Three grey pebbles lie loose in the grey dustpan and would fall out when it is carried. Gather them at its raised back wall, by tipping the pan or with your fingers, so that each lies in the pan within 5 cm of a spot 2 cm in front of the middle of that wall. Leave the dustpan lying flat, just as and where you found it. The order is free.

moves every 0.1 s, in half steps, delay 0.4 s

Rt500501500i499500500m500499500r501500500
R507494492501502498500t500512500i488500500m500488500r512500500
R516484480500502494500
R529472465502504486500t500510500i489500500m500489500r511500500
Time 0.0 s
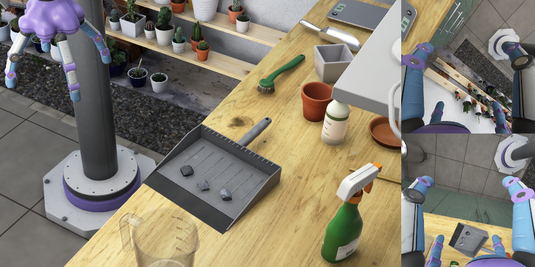C540 R424682527500600500590500545195t500390679i609500679m500609679r391500679 L553682730500600500443500418195t500610679i610500679m500390679r390500679

R541466454509508478500t500506499i490500499m500490499r510500499
R548464444512512468500t500505500i489500500m500489500r511500500
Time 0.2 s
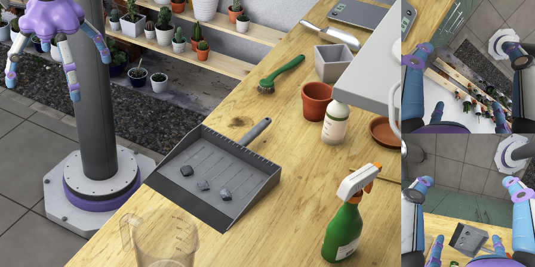C540 R424682527500600500590500544195t500391679i609500679m500609679r391500679 L553682730500600500443500418195t500610679i610500679m500390679r390500679

R554464439513514462500t500505500i489500500m500489500r511500500
R553466441515514458500t500507500i488500500m500488500r512500500
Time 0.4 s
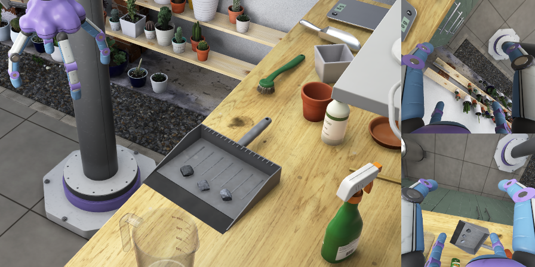C540 R427680525503600500590497544177t500401679i598500679m500598679r402500679 L553682730500600500443500418195t500610679i610500679m500390679r390500679

R552470445515516457500t500508500i489500500m500489500r511500500
R550476446514518454500t500509500i489500500m500489500r511500500
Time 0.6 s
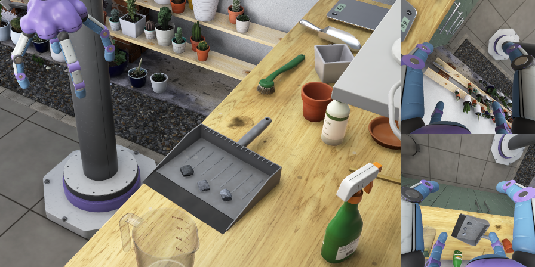C540 R432676519512599504591487540168t500405679i593500679m500593679r407500679 L553682730500600500443500418195t500610679i610500679m500390679r390500679

R547478447512520452500t500509500i488500500m500488500r512500500
R546482451511520449500t500509500i488500500m500488500r512500500
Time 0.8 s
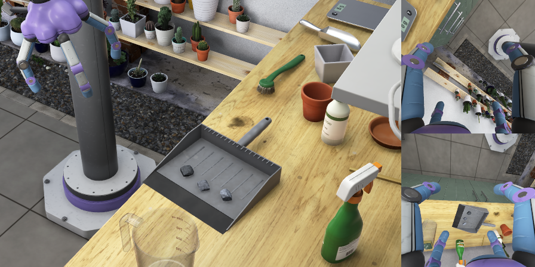C540 R438672513526596508590473534158t500408679i586500679m500586679r414500679 L553682730500600500443500418195t500610679i610500679m500390679r390500679

R542484452509520448500t500509500i488500500m500488500r512500500
R537484455505522447500t500509500i488500500m500488500r512500500
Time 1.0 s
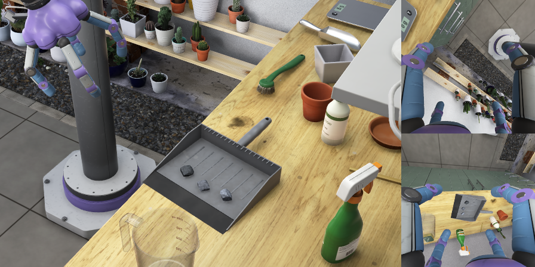C540 R444669508541590512586457527146t500413679i579500679m500579679r421500679 L553682730500600500443500418195t500610679i610500679m500390679r390500679

R534486458502524446500t500509500i488500500m500488500r512500500
R530486463497526447500t500511500i488500500m500488500r512500500
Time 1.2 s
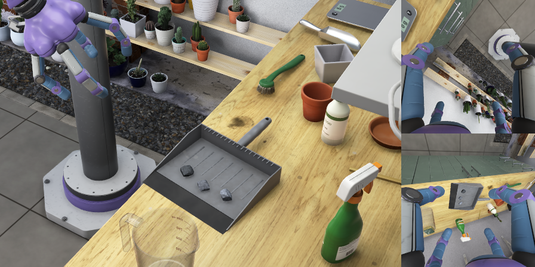C540 R450666502557582512579442519133t500419679i572500679m500572679r428500679 L553682730500600500443500418195t500610679i610500679m500390679r390500679

R526488468495528448500t500512500i488500500m500488500r513500500
R525490474496530451500t500512500i487500500m500487500r513500500
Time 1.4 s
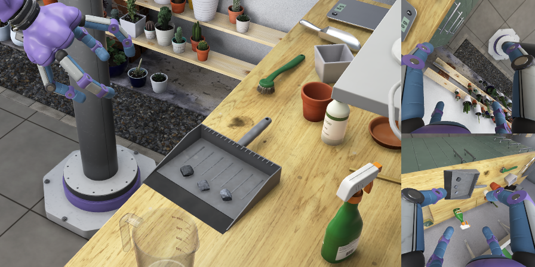C540 R455664497571570510569428512121t500425679i565500679m500565679r435500679 L553682730500600500443500418195t500610679i610500679m500390679r390500679

R523496480497534453500t500512500i487500500m500487500r513500500
R522500484500536458500t500512500i487500500m500487500r513500500
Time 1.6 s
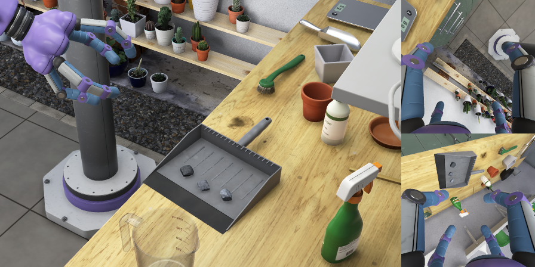C540 R459662493583555503555417506108t500430679i558500679m500558679r442500679 L553682730500600500443500418195t500610679i610500679m500390679r390500679

R521502487503538461500t500512500i487500500m500487500r513500500
R520504489508540465500t500512500i487500500m500487500r513500500
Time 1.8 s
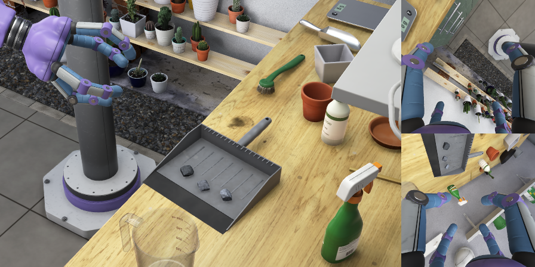C540 R462660489592539494540408503094t500438679i551500679m500551679r449500679 L553682730500600500443500418195t500610679i610500679m500390679r390500679

R519508491514540469500t500513500i487500500m500487500r513500500
R519514491519540472500t500513499i487500499m500487499r512500499
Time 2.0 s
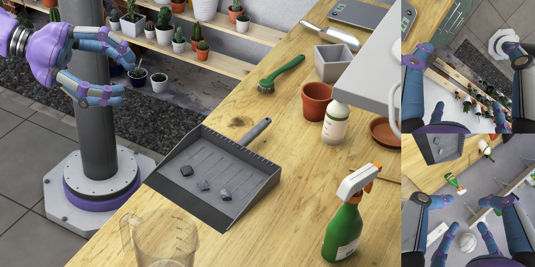C540 R464659486595525482525403500079t500445679i544500679m500544679r456500679 L553682730500600500443500418195t500610679i610500679m500390679r390500679

R519518493522540475500t500513500i493500499m500493499r507500499
R519520493523540478500t500512500i495500499m500495499r505500499
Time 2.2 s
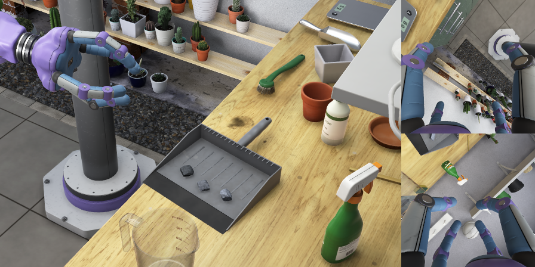C540 R466659484594513469512401495064t500453679i536500679m500536679r464500679 L553682730500600500443500418195t500610679i610500679m500390679r390500679

R519520493525538480500t500511500
R521524494528538483500t500503498i492500497m500492497r508500497
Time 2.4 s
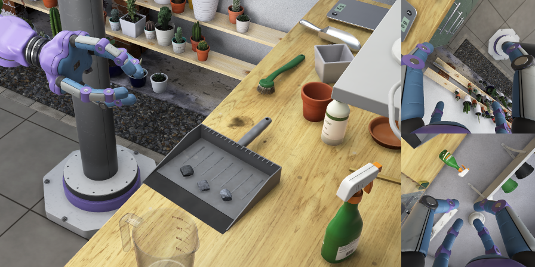C540 R467660482590506456501401489048t500461679i529500680m500529680r471500680 L553682730500600500443500418195t500610679i610500679m500390679r390500679

R524530497531536488500t500509494i481500491m500481491r519500491
R527538502533534495500t500504499i495500498m500495498r505500498
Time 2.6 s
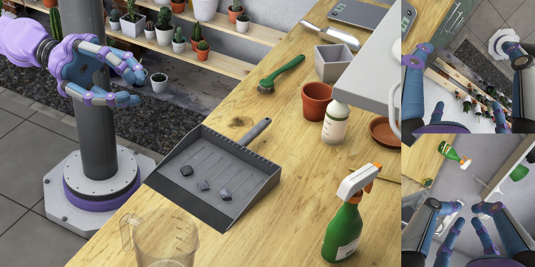C540 R468662481583503444491402481035t500469679i524500679m500524679r476500679 L553682730500600500443500418195t500610679i610500679m500390679r390500679

R528546504534530504500t500510497i491500495m500491495r509500495
R529556507536522513500t500512494i487500491m500487491r513501491
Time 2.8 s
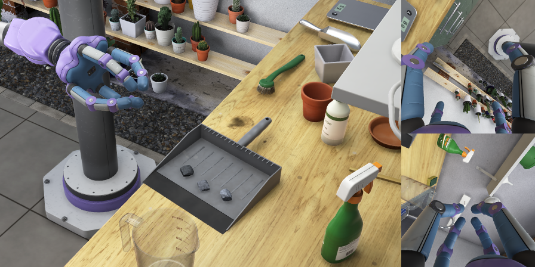C540 R470664479575504434482405474027t500476679i522500679m500523679r478500679 L553682730500600500443500418195t500610679i610500679m500390679r390500679

R531564507538516520500t500495503i508500504m500508504r492500504
R531568507541512523500t500493505i511501506m500511506r489501506
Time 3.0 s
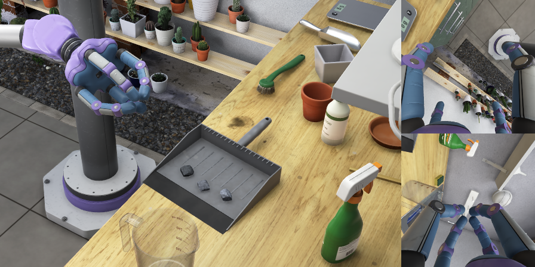C540 R472668478566510426475409466014t500479675i512500674m500513674r488500674 L553682730500600500443500418195t500610679i610500679m500390679r390500679

R531568507543508525500
R529568509544506526500
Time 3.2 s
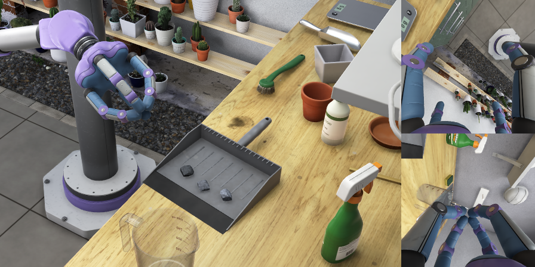C540 R474674479558521422474414457009t500483675i512500674m500512674r488499674 L553682730500600500443500418195t500610679i610500679m500390679r390500679

R524568509544504526500
R524566511547504525500
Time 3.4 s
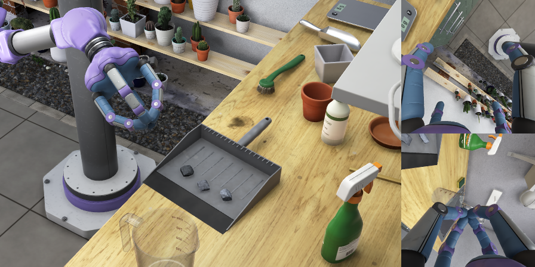C540 R477682479552537423478419446011t500483676i513499674m500514675r487499674 L553682730500600500443500418195t500610679i610500679m500390679r390500679

R524564511549504525500i501500500r499500500
R523562515549504525500
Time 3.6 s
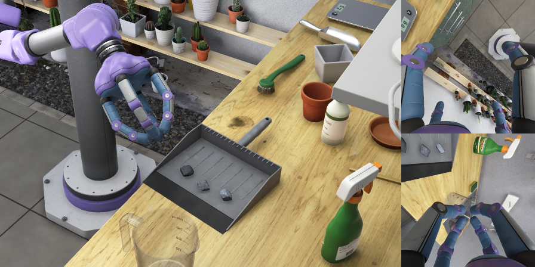C540 R480690480547553429483426435023t500478679i520500678m500521679r480500678 L553682730500600500443500418195t500610679i610500679m500390679r390500679

R520562518548504527500
R516560522547502525500
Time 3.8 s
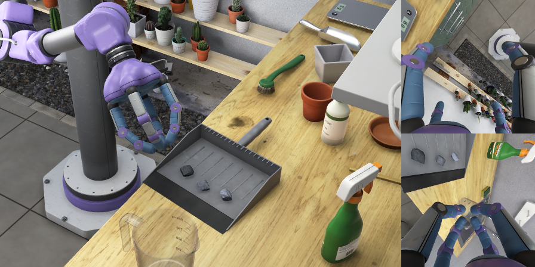C540 R482698482540567438489437424024t500478679i521500679m500522679r479500679 L553682730500600500443500418195t500610679i610500679m500390679r390500679

R515556525544502521500
R508554530537502517500
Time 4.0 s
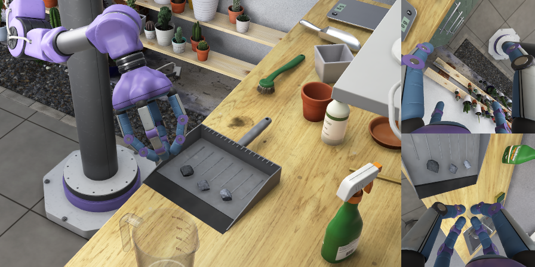C540 R485705483533581451493450413024t500478679i521500679m500522679r479500679 L553682730500600500443500418195t500610679i610500679m500390679r390500679

R505550531531502514500
R502544528524502511500
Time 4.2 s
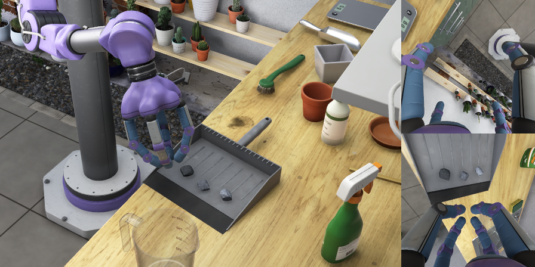C540 R486712486525591466496466406024t500478679i522500679m500522679r478500679 L553682730500600500443500418195t500610679i610500679m500390679r390500679

R504534522517502507500
R502522513509502505500
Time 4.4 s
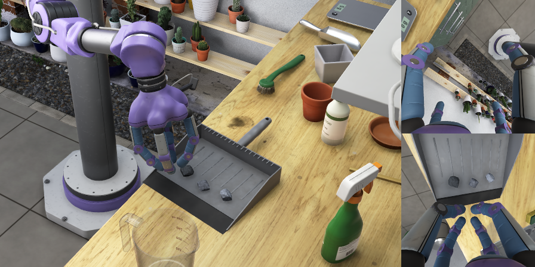C540 R488718489518596480497480402024t500478679i522500679m500522679r478500679 L553682730500600500443500418195t500610679i610500679m500390679r390500679

R501508504
R499502502
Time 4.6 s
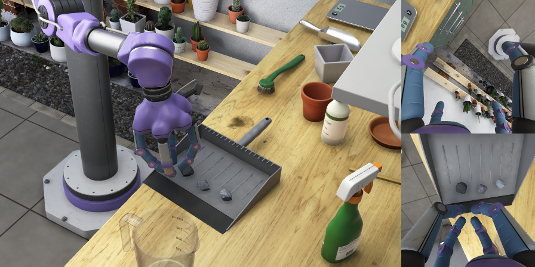C540 R488723493514599490497491400024t500478679i522500679m500522679r478500679 L553682730500600500443500418195t500610679i610500679m500390679r390500679

hold
hold
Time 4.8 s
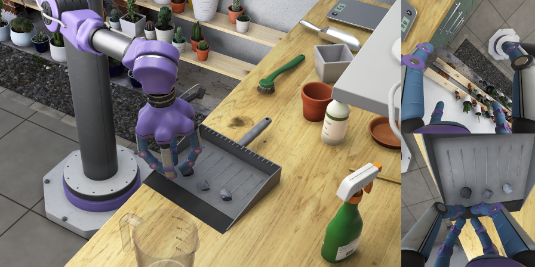C540 R488727495511599495497496400024t500478679i522500679m500522679r478500679 L553682730500600500443500418195t500610679i610500679m500390679r390500679

R501502498
R499508498
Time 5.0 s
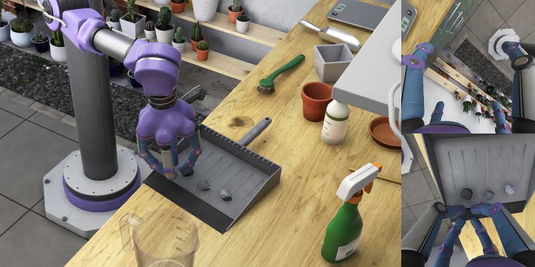C540 R488727496511599496497496400024t500478679i522500679m500522679r478500679 L553682730500600500443500418195t500610679i610500679m500390679r390500679

R499510498
R498512499501500498500
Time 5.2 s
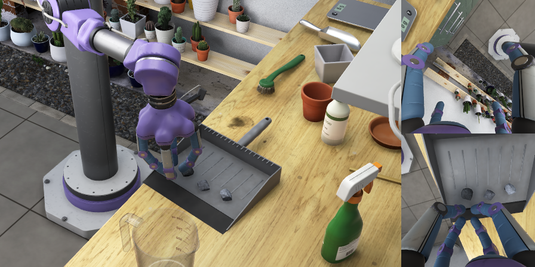C540 R488727496511599496497496400024t500478679i522500679m500522679r478500679 L553682730500600500443500418195t500610679i610500679m500390679r390500679

R498510499
R496512499
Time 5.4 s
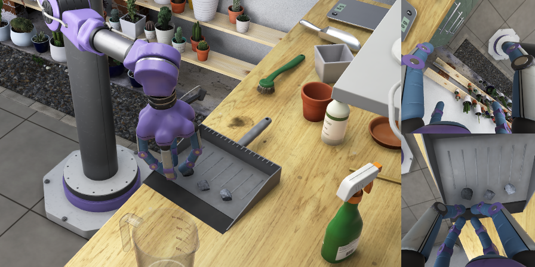C540 R488728496511599496497496400024t500478679i522500679m500522679r478500679 L553682730500600500443500418195t500610679i610500679m500390679r390500679

R499512498
R500512500
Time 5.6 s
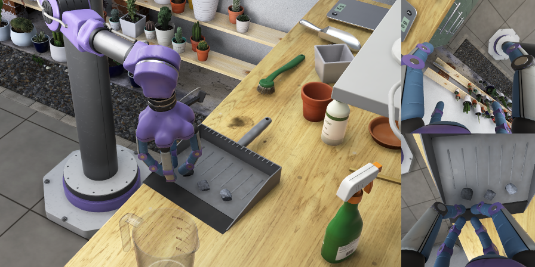C540 R488729495511599496497496400024t500478679i522500679m500522679r478500679 L553682730500600500443500418195t500610679i610500679m500390679r390500679

R500510500
R500510500
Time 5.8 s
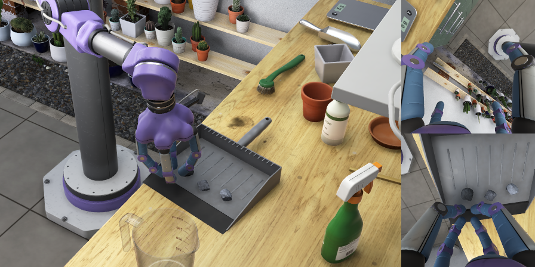C540 R488730495511599496497497400024t500478679i522500679m500522679r478500679 L553682730500600500443500418195t500610679i610500679m500390679r390500679

R500510500
R502510501
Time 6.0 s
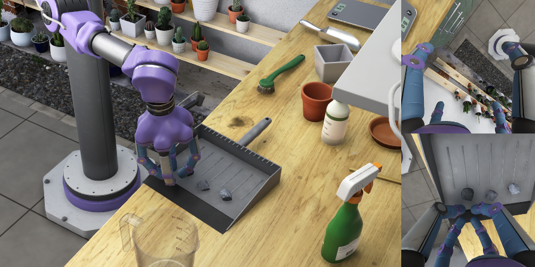C540 R487731495511599496497497400024t500478679i522500679m500522679r478500679 L553682730500600500443500418195t500610679i610500679m500390679r390500679

R500512500
R500500500
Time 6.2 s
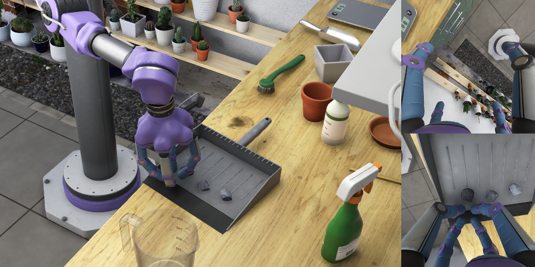C540 R487732495511599496497497400024t500478679i522500679m500522679r478500679 L553682730500600500443500418195t500610679i610500679m500390679r390500679

hold
hold
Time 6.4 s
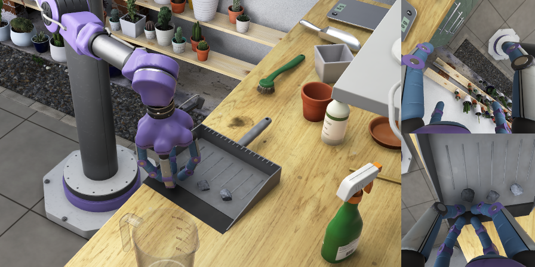C540 R487734495511599496497497400024t500478679i522500679m500522679r479500678 L553682730500600500443500418195t500610679i610500679m500390679r390500679

hold
hold
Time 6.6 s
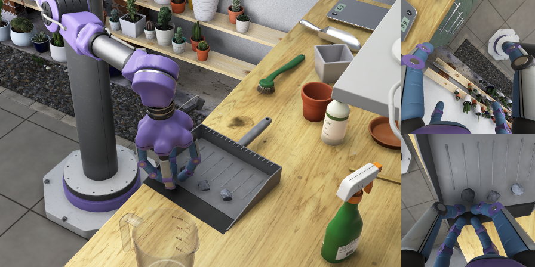C540 R487734495511599496497497400024t500478679i522500679m500522679r480500678 L553682730500600500443500418195t500610679i610500679m500390679r390500679

Rr499500501
hold
R502500501
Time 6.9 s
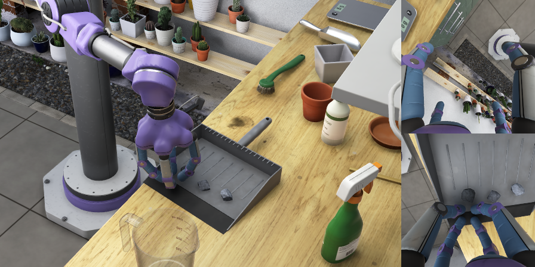C540 R487734495511599496497497400024t500478679i522500679m500522679r479500679 L553682730500600500443500418195t500610679i610500679m500390679r390500679

R503500503
R514500508
R528500517
R543502525
R547502531
R549500531
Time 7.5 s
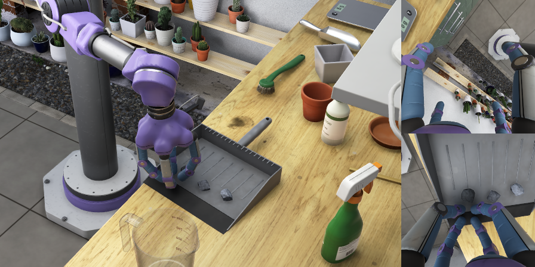C540 R488734496511599496497497400024t500478679i522500679m500522679r479500679 L553682730500600500443500418195t500610679i610500679m500390679r390500679

R551498532
R553500533
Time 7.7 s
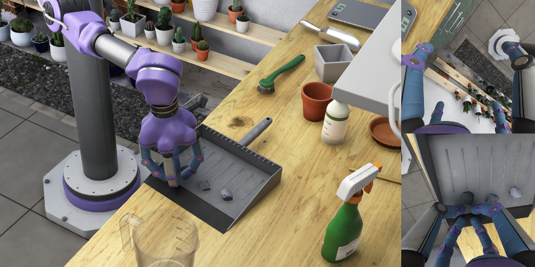C540 R490733497511599496497497400024t500478679i522500679m500522679r478501679 L553682730500600500443500418195t500610679i610500679m500390679r390500679

R551502532
R544500528
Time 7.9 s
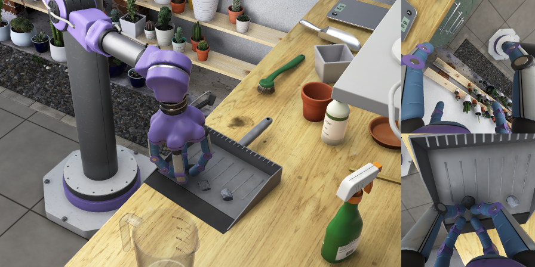C540 R495734500511599496497497400024t500478679i522500679m500522679r478500679 L553682730500600500443500418195t500610679i610500679m500390679r390500679

R532498520
R517494507
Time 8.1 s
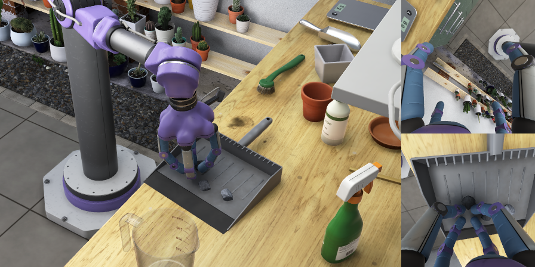C540 R501734504511599496497497400024t500478679i522500679m500522679r478500679 L553682730500600500443500418195t500610679i610500679m500390679r390500679

R501490496t500502500i499500500m500499500r502500500
R492478485497504495500t500505500i496500500m500495500r505500500
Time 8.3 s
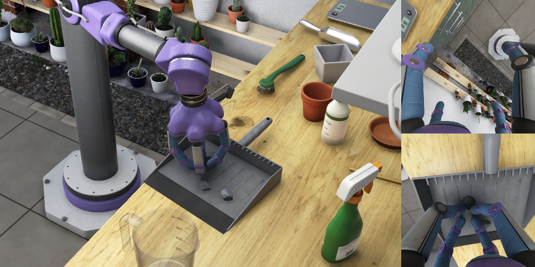C540 R506734507511599496497497400024t500478679i522500679m500522679r478500679 L553682730500600500443500418195t500610679i610500679m500390679r390500679

R491466474494512486500
R491468466494520477500t500502499i498500499m500498499r503500499
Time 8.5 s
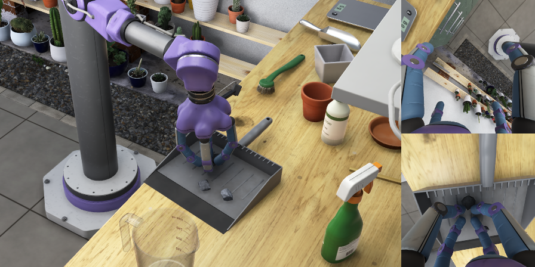C540 R510734510511599496497497400024t500478679i522500679m500522679r478500679 L553682730500600500443500418195t500610679i610500679m500390679r390500679

R491482462495522475500t500511494i484500492m500484491r517500491
R491494462493522475500t500501500i498500500m500499500r501500500
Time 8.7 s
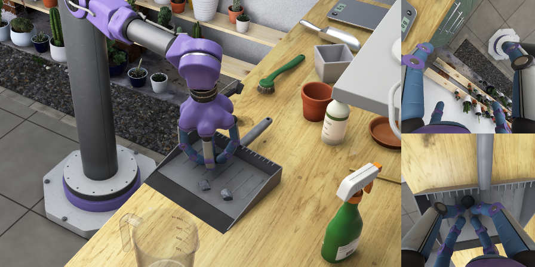C540 R510733509511599496497496400023t500479679i522500679m500522679r478500679 L553682730500600500443500418195t500610679i610500679m500390679r390500679

R491498462493522475500t500499501
R491498462493522473500
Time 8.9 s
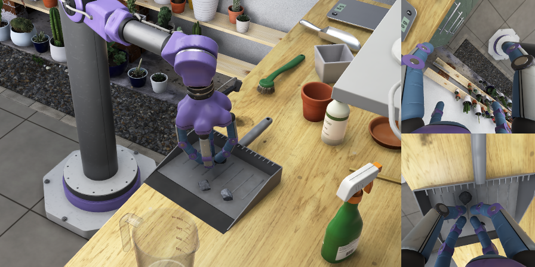C540 R510729507516599493493494400017t500482679i519500679m500519679r482500679 L553682730500600500443500418195t500610679i610500679m500390679r390500679

R491498460493522473500r497500501
R491498462493524473500
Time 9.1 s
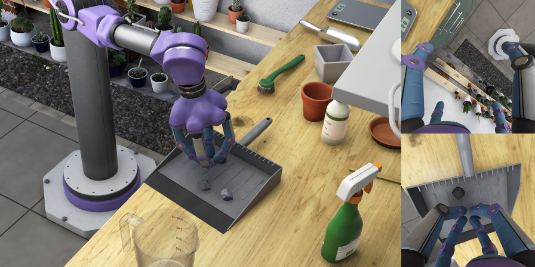C540 R509727503523597490484494402011t500484678i516500677m500516677r485500677 L553682730500600500443500418195t500610679i610500679m500390679r390500679

R491498462491524474500
R493498462491522474500
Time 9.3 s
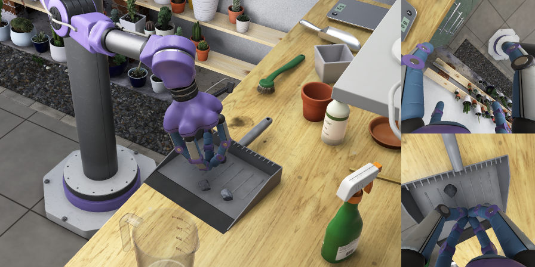C540 R508726498531594485475493403009t500485678i514500677m500514678r486500678 L553682730500600500443500418195t500610679i610500679m500390679r390500679

R493498460493522475500
R492502464493520475500
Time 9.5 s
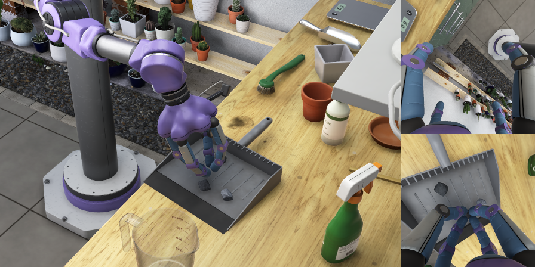C540 R508726494538590481467494406013t500484679i516500678m500516679r484500679 L553682730500600500443500418195t500610679i610500679m500390679r390500679

R492510470494516479500
R496510480496512486500
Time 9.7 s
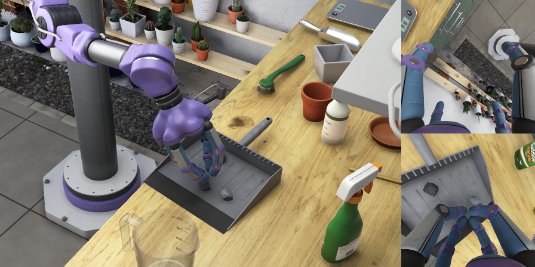C540 R507725490545586474458495409013t500484679i516500678m500516679r483500679 L553682730500600500443500418195t500610679i610500679m500390679r390500679

hold
hold
